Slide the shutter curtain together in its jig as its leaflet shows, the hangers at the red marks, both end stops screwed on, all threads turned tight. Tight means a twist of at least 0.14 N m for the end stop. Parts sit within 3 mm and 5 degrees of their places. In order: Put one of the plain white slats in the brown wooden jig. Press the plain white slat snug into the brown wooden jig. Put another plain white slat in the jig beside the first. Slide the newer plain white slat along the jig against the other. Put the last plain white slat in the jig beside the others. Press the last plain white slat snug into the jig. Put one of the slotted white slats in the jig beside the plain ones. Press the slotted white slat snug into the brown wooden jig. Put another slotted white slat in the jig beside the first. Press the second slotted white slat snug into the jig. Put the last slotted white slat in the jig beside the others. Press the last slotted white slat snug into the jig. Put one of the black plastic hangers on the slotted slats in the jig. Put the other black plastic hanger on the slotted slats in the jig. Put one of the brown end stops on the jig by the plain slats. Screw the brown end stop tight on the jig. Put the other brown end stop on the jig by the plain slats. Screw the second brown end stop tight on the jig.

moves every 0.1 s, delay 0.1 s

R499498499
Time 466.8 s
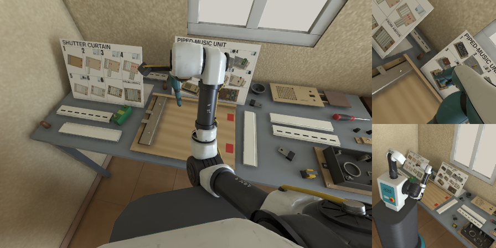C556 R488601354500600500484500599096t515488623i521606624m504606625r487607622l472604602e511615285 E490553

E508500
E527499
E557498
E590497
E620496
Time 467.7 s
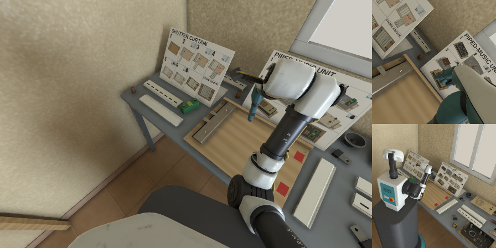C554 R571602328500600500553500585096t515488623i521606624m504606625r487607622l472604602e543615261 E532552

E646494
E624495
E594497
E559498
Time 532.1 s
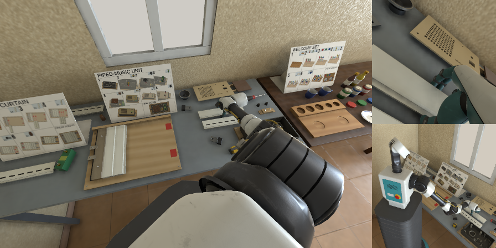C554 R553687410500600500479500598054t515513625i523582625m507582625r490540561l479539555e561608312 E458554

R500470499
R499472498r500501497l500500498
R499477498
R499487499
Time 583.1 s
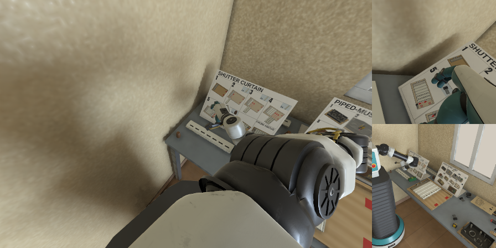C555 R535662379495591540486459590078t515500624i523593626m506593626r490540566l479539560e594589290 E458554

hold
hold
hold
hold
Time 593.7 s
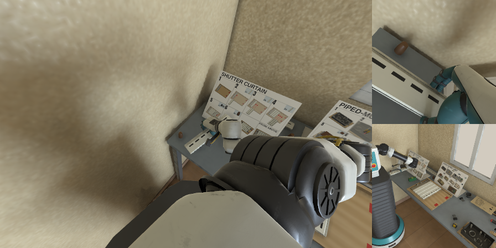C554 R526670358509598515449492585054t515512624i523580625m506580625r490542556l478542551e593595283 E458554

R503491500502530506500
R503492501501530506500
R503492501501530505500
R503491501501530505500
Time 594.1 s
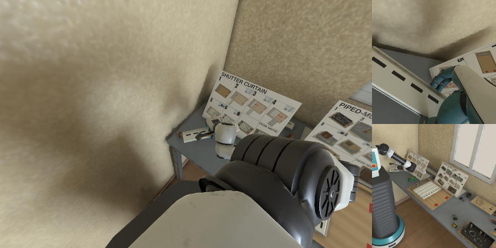C554 R528667358506599514490487599054t516511624i523580625m506580625r490543556l478542551e587605276 E458554

R504492501501530505500
R504492502501529505500
R504493502500529505500
R503494502500523504500t500516498
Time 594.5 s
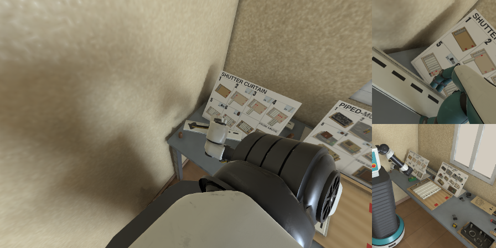C554 R530664359504599513533486594054t516511624i523580625m506580625r490543556l478542551e577615273 E458554

R502495501500517503500
R500497500500509501500
R499498500
hold
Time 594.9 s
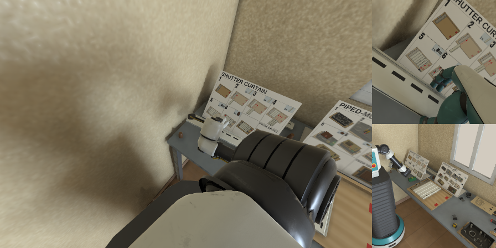C554 R531662359502599513552488585054t516511624i523580625m506580625r490543556l478542551e574617274 E458554

hold
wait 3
R498499500
hold
hold
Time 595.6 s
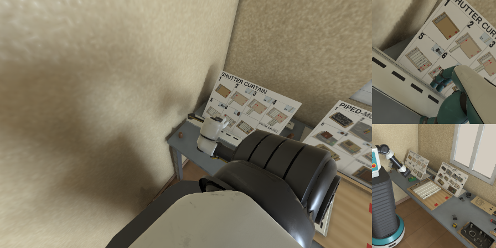C554 R531663359503599512552488585054t516511624i523580625m506580625r490543556l478542551e573618274 E458554

hold
B499500498
B495500490
Rt499516498i500492499 B489501478
B483502465
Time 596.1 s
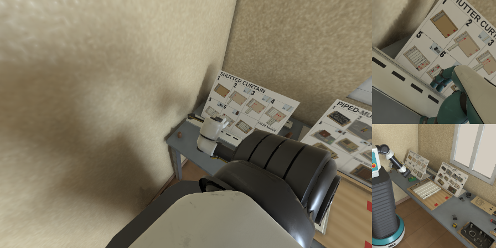C555 R532663359503599512552488585054t516511624i523580625m506580625r490543556l478542551e573618274 E458554

B478503454
R500497497 B472504443
B467505433
B464505426
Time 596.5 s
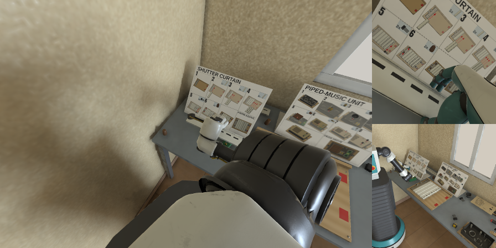C555 R531663359503599512552488585054t514511624i524580625m506580625r490543556l478542551e572618276 E458554

B463505423
Rt502517499 B462506420
B461507419
B462506420
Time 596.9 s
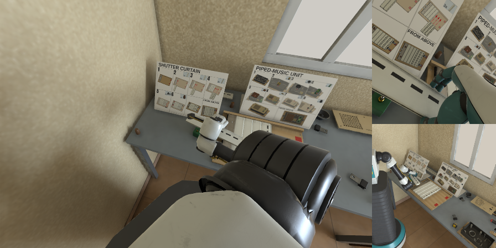C554 R531663359503599512552488585054t515511624i524580625m506580625r490543556l478542551e572618273 E458554

B463505423
B466505429
B470505438
B474504447
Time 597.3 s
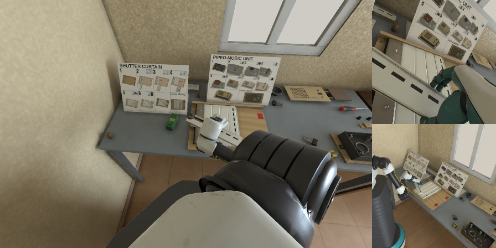C554 R531662359502599512552488585054t515511625i524580625m506580625r490543556l478542551e570618277 E458554

R497499501 B480502459
B485501470
B492501483
hold
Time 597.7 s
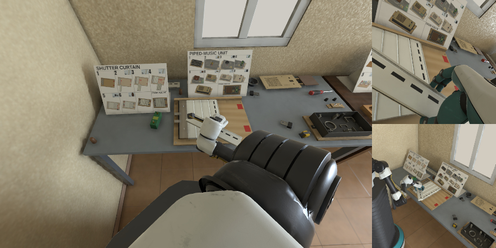C554 R531663360502599512552488585054t515511625i524580625m506580625r490543556l478542551e572618275 E458554

hold
hold
hold
hold
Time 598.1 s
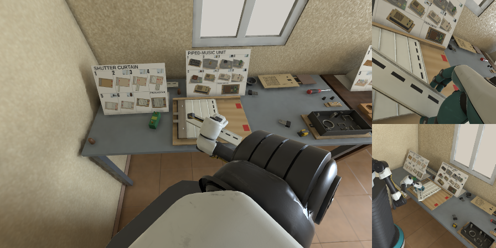C554 R531663359503599512552488585054t515511625i524580625m506580625r490543556l478542551e573618274 E458554

R505500495500505501500
R510501492499511501500
R512502491498513501500
R512502491498513501500
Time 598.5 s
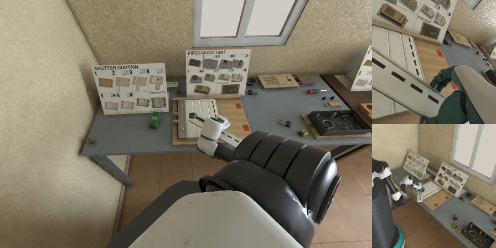C554 R534663357503599511560489579054t515511625i524580625m506580625r490543556l478542551e574618274 E458554

R512503491499513501500
R513503490499514501500t502517498m499491499
R512504491498512501500
R510503492499511501500
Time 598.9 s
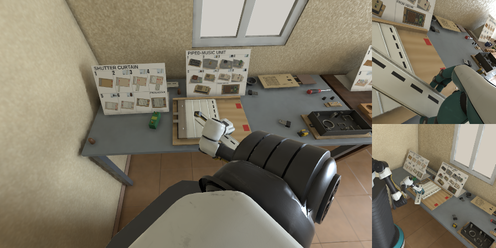C554 R540665353502600509574492567054t516511625i524580625m506580625r490543556l478542551e575616274 E458554

R509503493499511500500
R509503492499511500500
R511504491498512500500
R512505491498513501500
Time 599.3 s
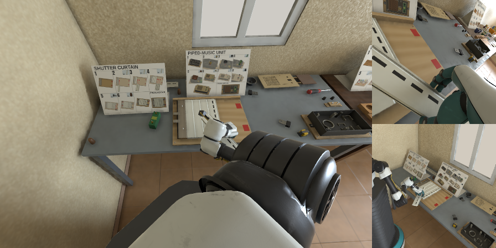C554 R545667349503600507585494553054t516511625i524580625m506580625r490543556l478542551e577615274 E458554

R512505491498513501500
R511504492499512500500
R510504492499510500500
R509504493499510500500
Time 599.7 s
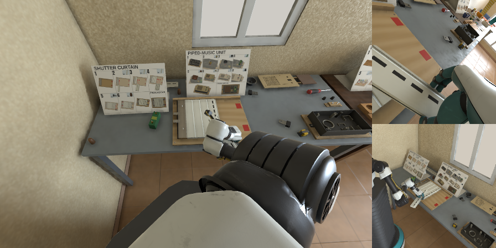C554 R550670346503600505593496537054t516511625i524580625m506580625r490543556l478542551e579613275 E458554

R510505492498511500500
R512506491498513500500
R513507491499514500500
R512507491499513500500
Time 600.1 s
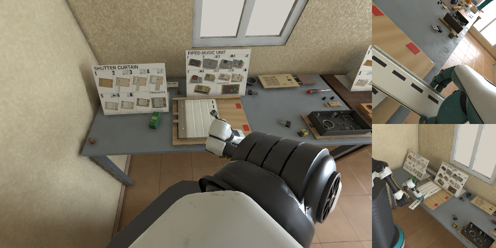C554 R555672343503600502597497523054t516511625i524580625m506580625r490543556l478542551e581611276 E458554

R512507490498513500500
R511507491498512500500t500517498m500492498
R507504495499508500500
hold
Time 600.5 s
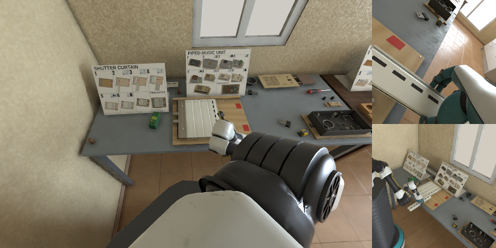C554 R560676339503600500600497505054t516511625i524580625m506580625r490543556l478542551e584608278 E458554

hold
hold
R497500491499500500500
R495502480498500500500
R493505467497500499500
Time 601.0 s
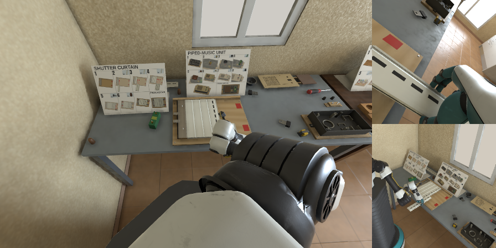C554 R560676337502600499600498505054t516511625i524580625m506580625r490543556l478542551e584608275 E458554

R492507460497499499500
R492510466497499500500
R494512477
R495513492
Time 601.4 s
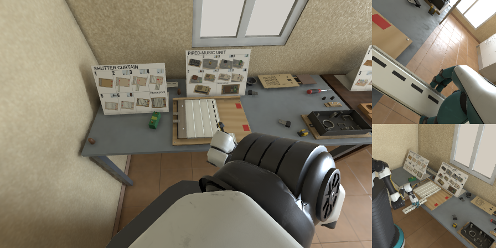C554 R557680323503600495600498506054t516511625i524580625m506580625r490543556l478542551e579614262 E458554

R497512500
R498507506
R499502507
R498499508
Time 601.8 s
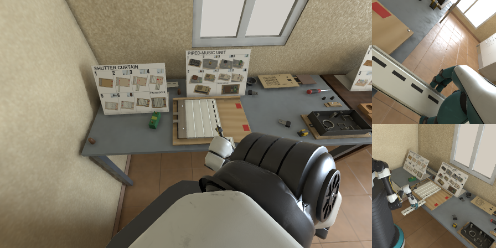C554 R557684322503600495600498506054t516511625i524580625m506580625r490543556l478542551e576616261 E458554

R498498508
Rt499517498m501492498
hold
R499499500
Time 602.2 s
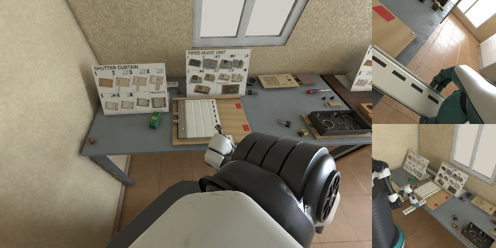C554 R557685325503600495600498506054t515511625i524580625m506580625r490543556l478542551e576617263 E458554

hold
R498499501t500520497i499490499m499490498
R498498508t501526496i498487499m499487497
R498498516t501527495
R497498527m500486497
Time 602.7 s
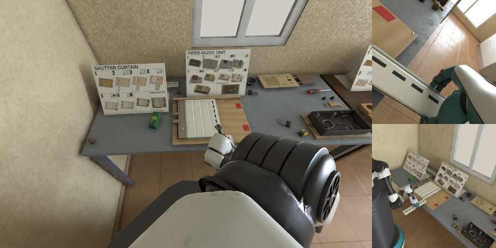C554 R557685326503600495600498505053t515512625i523580625m506580625r490543556l478542551e575617264 E458554

R497498535501500500500
R497498540i499486498
R497498540t502526495
R496498539501500500500
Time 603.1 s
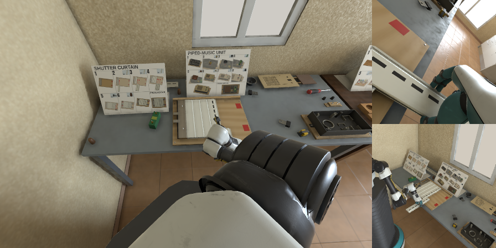C554 R556685339503600496600498505053t515512624i523580626m507580625r490543556l478542551e573618275 E458554

R497498537
R497498531
R497498522501499500500
R498498511
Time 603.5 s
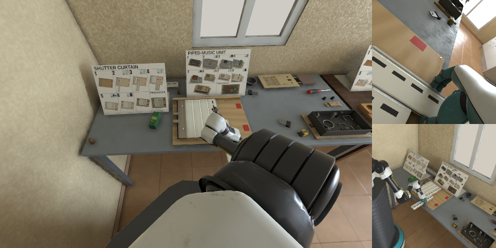C554 R555685355502600496600498505053t515512624i523580626m507580625r490543556l478542551e565620286 E458554

R499498504501500500500t501520497i499490499m500490498
Rt500507500i500496500m500496500
Rt500499500i500501500m500501500
Rt500497500i500503500m500503500
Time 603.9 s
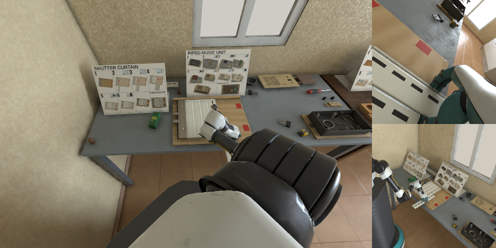C554 R555685358502600497600498505054t516511624i523580626m507580626r490543556l478542551e565620287 E458554

Rt500496500i500505500m500505500
Rt500492500i500510500m500510500r500498503l500499501
Rt500494500i500507500m500507500r500497504l501498505
Rr500498507l500499504
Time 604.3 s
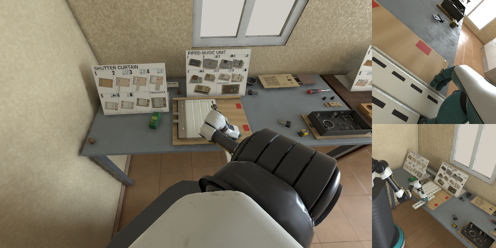C554 R555684358502600497600498506066t516506625i523587626m507587626r490542557l478541551e565620287 E458554

R499497499t499500500l500499502
R499490499r500500504l500500502
R500482498501499499500
R501480490503494498500r500500502
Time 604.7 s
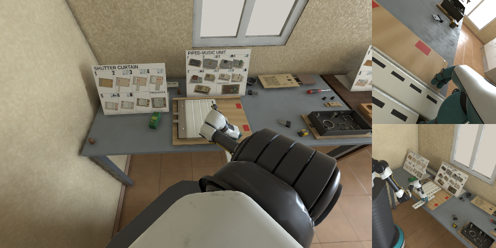C554 R555683357502600497600498506072t515503625i523590626m507590626r490540564l478540556e566620287 E458554

R502484478506488497500l500500502
R504489466510481495500
R505493458512477492500
R506495454512475490500l501500501
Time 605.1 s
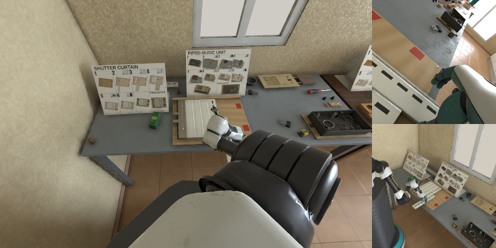C554 R556677350506600507598492521072t515503625i523590626m507590626r490540566l478540558e575616277 E458554

R506495454512475489500
R506495455512475488500
R505496456511476487500l500499501
R504498461510479487500
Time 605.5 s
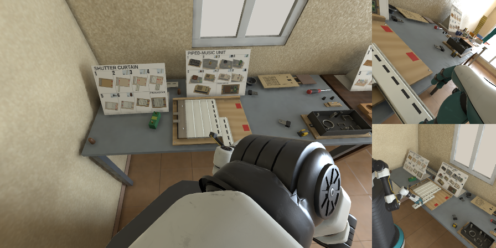C554 R560675333516595527582472550072t515503625i523590626m507590626r490540566l479540559e580611249 E458554

R503502469507483489500
R501511483504490493500
R500518496502495497500
R499514508
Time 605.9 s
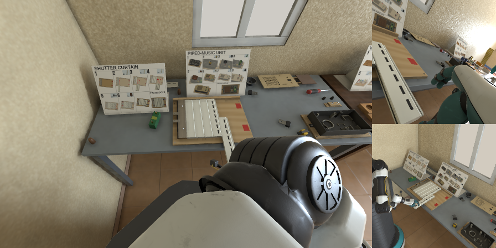C554 R562677321522588541563455563072t515503625i523590626m507590626r490540566l478539560e579606234 E458554

R498505517
R497499525
R497498529
R497498535
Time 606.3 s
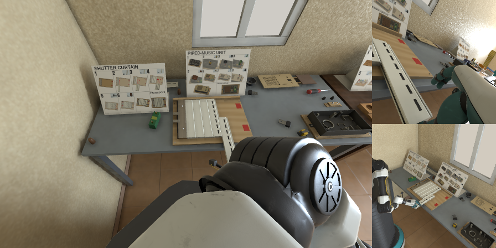C554 R561680327522588542562454564072t515503625i523590626m507590626r490540566l478539560e579608238 E458554

R496499541
R496499544
R496498545
R496498544
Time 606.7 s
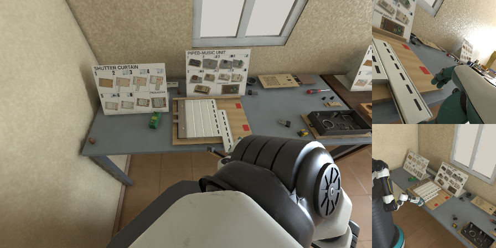C554 R560680343521588542562455564072t515503625i523590626m507590626r490540566l478539560e579612251 E458554

R496498543
R496498537
R496498530
R496498521
